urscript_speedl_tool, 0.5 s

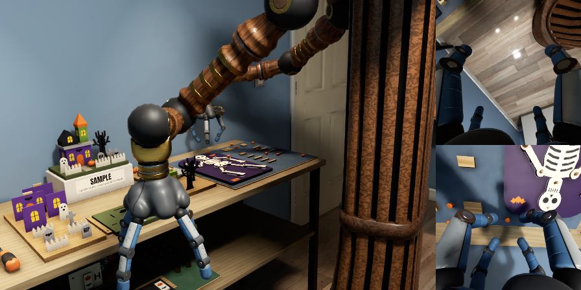R -71 471 1890, 0 100 -1, -100 0 -1, 69, tips 0 -44 179, 45 0 179, 0 44 179, -44 0 179. L -136 432 730, 0 100 0, 53 0 85, 195, tips 0 110 179, 110 0 179, 0 -110 179, -110 0 179. Base. Camera 559, -1 26 97, 100 4 0

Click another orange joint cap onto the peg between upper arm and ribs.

speedl(in_tool([-0.011, 0.003, -0.002, 0.00, 0.00, 0.00]), a=5) # right
rq_move(165) # right
set_thumb([0.000, 0.000, 0.000]) # right
set_index([0.000, 0.000, 0.000]) # right
set_middle([0.000, 0.000, 0.000]) # right
set_ring([0.000, 0.000, 0.000]) # right
speedl(in_tool([0.000, 0.000, 0.000, 0.00, 0.00, 0.00]), a=5) # left
rq_move(0) # left
set_thumb([0.000, 0.000, 0.000]) # left
set_index([0.000, 0.000, 0.000]) # left
set_middle([0.000, 0.000, 0.000]) # left
set_ring([0.000, 0.000, 0.000]) # left
set_base([0.000, 0.000, 0.000])
